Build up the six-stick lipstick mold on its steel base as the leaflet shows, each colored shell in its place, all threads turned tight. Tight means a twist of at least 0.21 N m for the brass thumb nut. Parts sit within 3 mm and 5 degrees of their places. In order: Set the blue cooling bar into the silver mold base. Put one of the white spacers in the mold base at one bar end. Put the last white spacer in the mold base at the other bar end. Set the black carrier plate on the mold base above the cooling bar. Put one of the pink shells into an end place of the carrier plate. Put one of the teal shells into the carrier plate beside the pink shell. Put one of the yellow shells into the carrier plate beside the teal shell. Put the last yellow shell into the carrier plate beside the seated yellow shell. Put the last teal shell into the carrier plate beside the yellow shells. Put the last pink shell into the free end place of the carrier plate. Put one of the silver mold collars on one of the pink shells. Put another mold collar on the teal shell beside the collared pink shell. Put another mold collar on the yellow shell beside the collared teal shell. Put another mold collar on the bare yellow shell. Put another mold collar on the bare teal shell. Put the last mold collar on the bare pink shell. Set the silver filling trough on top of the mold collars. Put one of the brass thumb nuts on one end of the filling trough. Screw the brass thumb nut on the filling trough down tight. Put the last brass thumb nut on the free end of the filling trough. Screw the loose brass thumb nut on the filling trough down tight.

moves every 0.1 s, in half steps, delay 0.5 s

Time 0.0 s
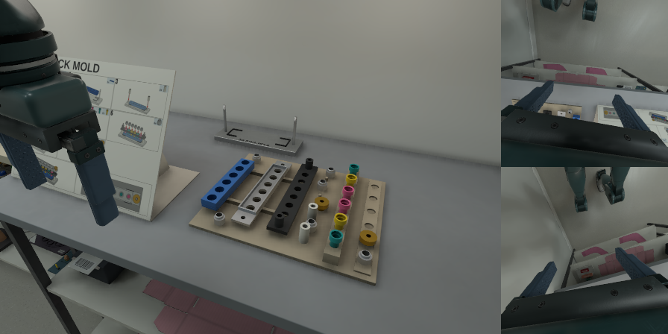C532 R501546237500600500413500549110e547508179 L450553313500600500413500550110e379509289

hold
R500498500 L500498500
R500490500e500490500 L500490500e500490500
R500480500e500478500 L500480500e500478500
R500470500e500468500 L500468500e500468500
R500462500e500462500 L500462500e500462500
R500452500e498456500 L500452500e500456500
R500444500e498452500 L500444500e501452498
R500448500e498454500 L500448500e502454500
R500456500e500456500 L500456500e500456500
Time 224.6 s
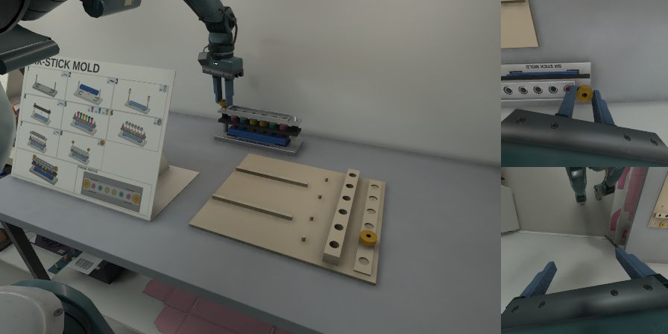C532 R511487221500600500509500600110e478450156 L479583459500600499424500565028e457488399

L498500501500616500500
L498500501500614500500
L498500501500614500500
L498500501500616500500
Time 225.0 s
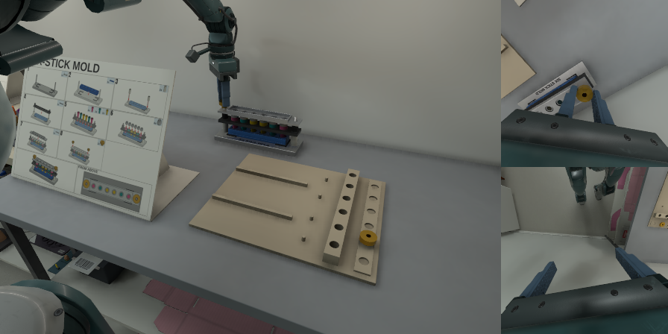C532 R511487221500600500509500600110e478450156 L479583459500600499485501599028e457489399

L498500501500612500500
L498500501500594500500
L498500501500568500500
L498500501500538500500
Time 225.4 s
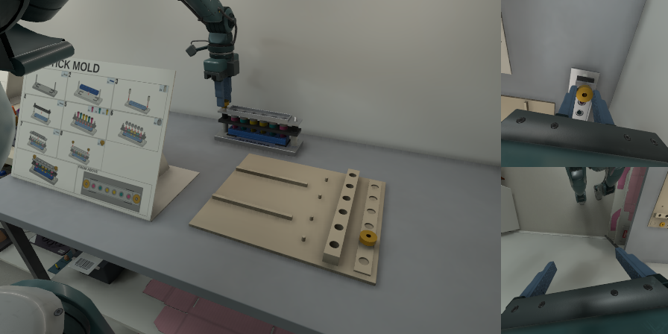C532 R511487221500600500509500600110e478449156 L479583459500600499554500584028e455489399

L498500501500514500500
hold
hold
L499500503500496500510
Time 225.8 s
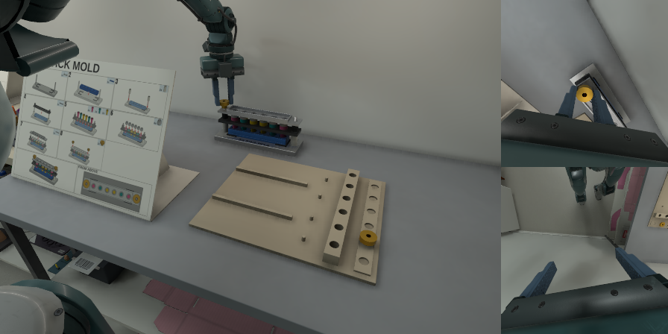C532 R511487221500600500509500600110e478449156 L479583459500600499597500524028e455490399

L499500503500490500509
L500502500500478500500
L502502499500462500500
L502500499500432500500
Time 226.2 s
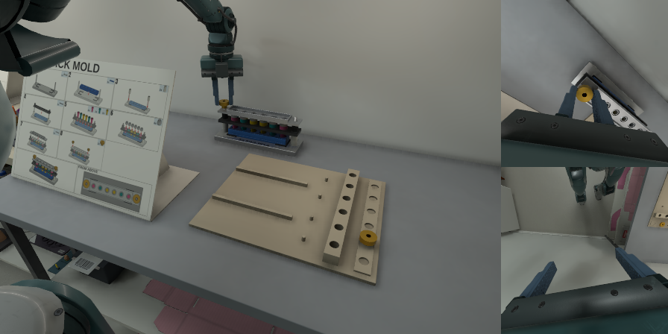C532 R512487221500600500509500600110e478449156 L479583459500600499600500506028e455490399

L502500499500402500500
L500500500500388500500e496498497
L500500500500384500500
L500498500500384500500
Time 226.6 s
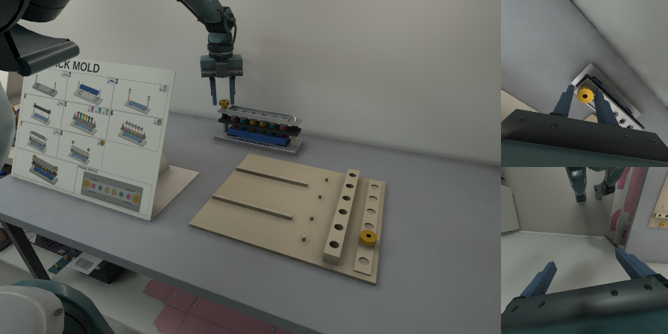C532 R511487221500600500509500600110e478449156 L479583460500600499599500514038e455490399

L500500500500384500500
L500500500500386500500
L502500499500384500500
L500500500498384501500
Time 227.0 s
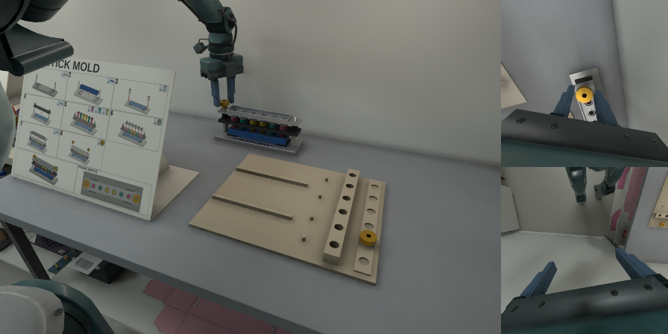C532 R511487221500600500509500600110e478450156 L479583459500600499573500568037e455490399

L502500499500386500500
L500500500500408500500
L500500500500430500500
L500500500500462500500
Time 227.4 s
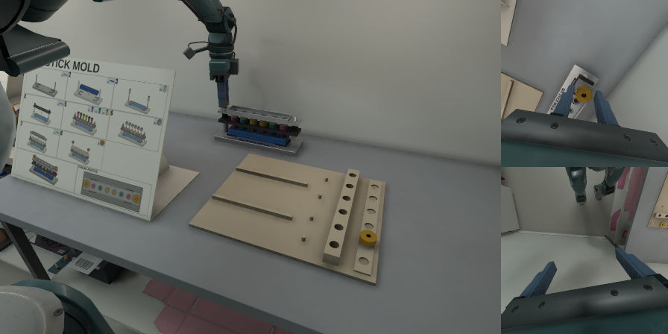C532 R511487221500600500509500600110e478450156 L479583459500600499489501599037e456489399

L500500500500486500500
hold
hold
L500500500500504500480
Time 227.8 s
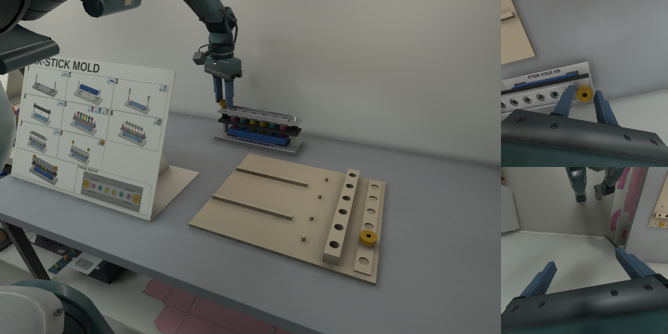C532 R511487221500600500509500600110e478450156 L479583459500600499430500572037e457489399

L500500500500510500500
L500500500500522500500
L500500500500538500500e489504501
L500500500500568500500
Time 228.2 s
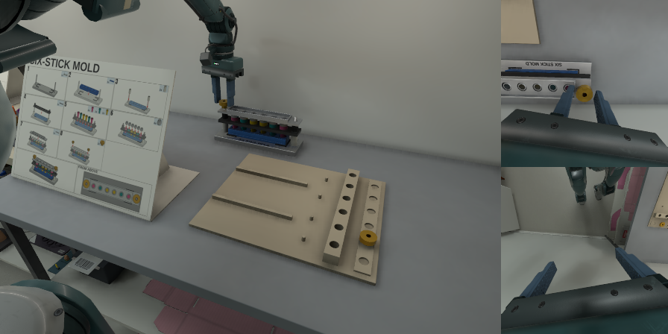C532 R511487221500600500509500600110e478450156 L479583459500600499419500558037e458489399

L500500500500598500500
L500500500500612500500
L498500501500614500500
L498500501500616500500
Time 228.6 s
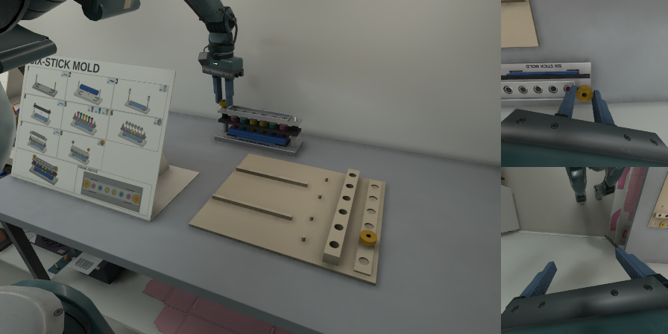C532 R511487221500600500509500600110e478449156 L479583459500600499426501567029e457489399

L498502501500614500500
L498502501500614500500
L498502501500616500500
L498502501500616500500
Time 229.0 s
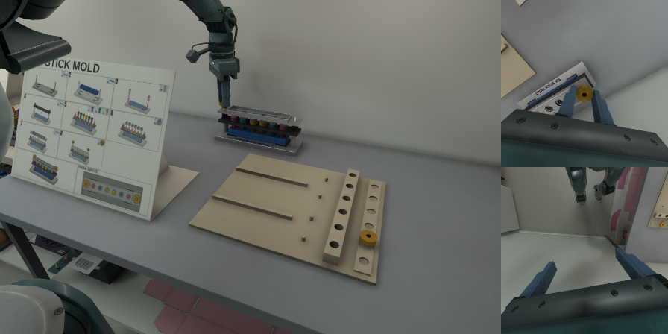C532 R512487221500600500509500600110e478449156 L479583459500600499485501599028e456489399

L498502501500610500500
L498502501500592500500
L499502503500570500500
L499502503500538500500
